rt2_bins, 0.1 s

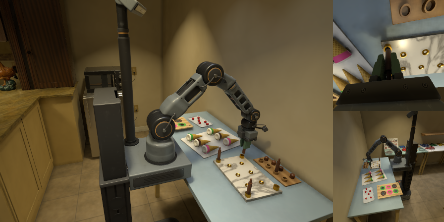R 544 -15 957, 1 0 -100, 1 -100 1, 15. Base. Camera -158 -756 1522, 29 88 -37, 95 -31 1

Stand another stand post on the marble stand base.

0 127 128 127 128 128 128 255 128 128 128
